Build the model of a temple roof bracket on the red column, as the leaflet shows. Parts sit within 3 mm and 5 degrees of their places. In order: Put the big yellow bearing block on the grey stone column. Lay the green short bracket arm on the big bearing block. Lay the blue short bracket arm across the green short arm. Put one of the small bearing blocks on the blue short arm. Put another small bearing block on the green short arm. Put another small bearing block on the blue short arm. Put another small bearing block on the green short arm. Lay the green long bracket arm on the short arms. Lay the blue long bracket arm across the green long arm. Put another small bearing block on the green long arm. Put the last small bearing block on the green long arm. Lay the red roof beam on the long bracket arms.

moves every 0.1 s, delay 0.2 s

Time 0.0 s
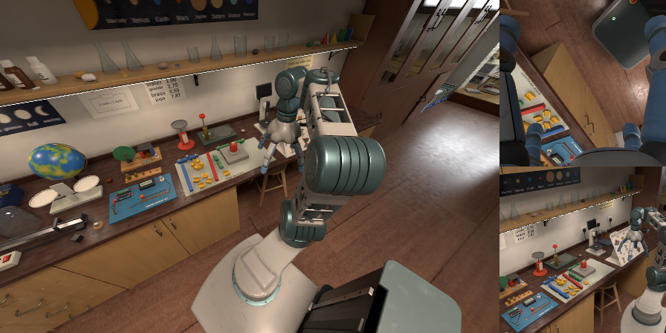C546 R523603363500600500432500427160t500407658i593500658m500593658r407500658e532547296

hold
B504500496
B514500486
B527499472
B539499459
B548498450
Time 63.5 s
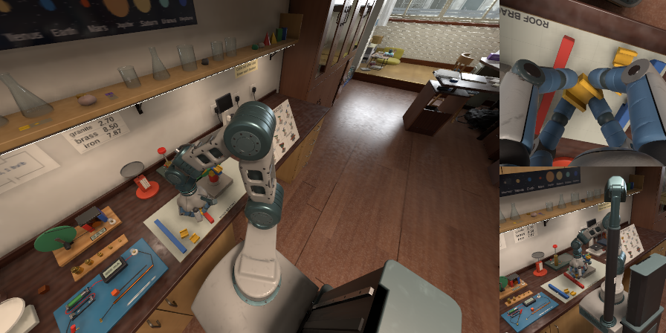C546 R442654340499600501410499457025t500479656i522500656m500523657r477500656e499547322

R509475548501489500500
R509479550501489500500
R509483551501490499500
R510486552501490500500
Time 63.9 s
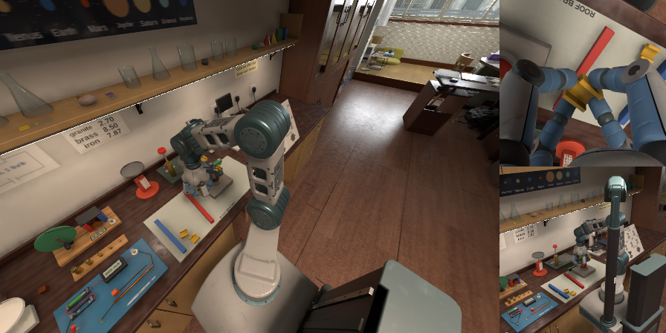C546 R445641359499600500418499443025t500479656i522500656m500523657r477500656e502547324

R510489552501490500500
R510491552501490500500
R509494552501491500500e492511528
R509498552501492500500
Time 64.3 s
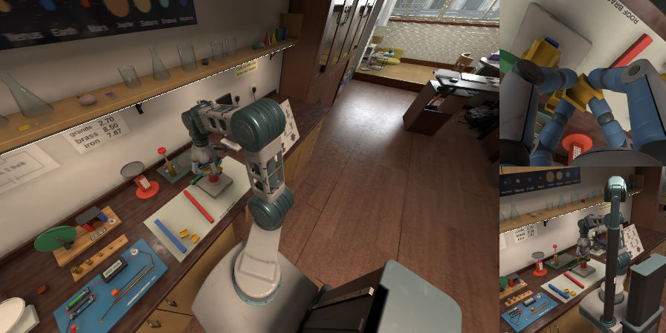C546 R450636381499600500428500431025t500479656i522500656m500523657r477500656e498550333

R510505548501493500500
R507511540501494500500
R503516523
R500519508
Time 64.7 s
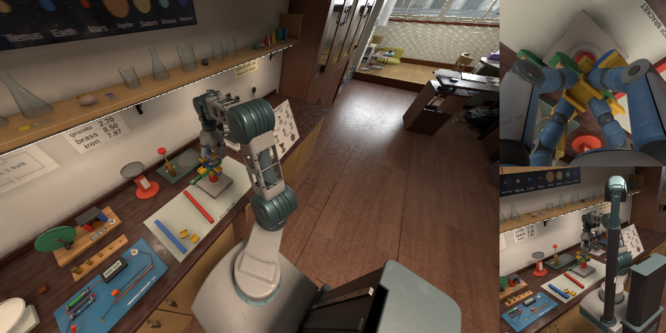C546 R454636403499600500436499423025t500479656i522500656m500523657r477500656e494556346

R499513500
hold
hold
hold
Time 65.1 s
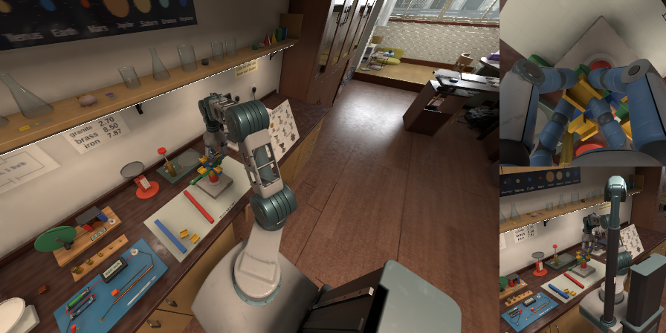C546 R455642407499600501438500422025t500479656i522500656m500523657r477500656e494557348

hold
R499502500500499501500
R499504500t500525486m499461474
R500505500m499461474
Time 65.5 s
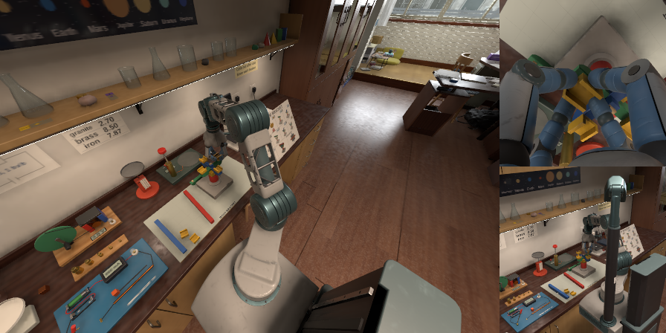C546 R455642406499600501438500422025t500479656i522500656m500523657r477500656e494557348

R500504500m499461474
R500504500m499461474
R500504500m499461474
R500504500m499461474
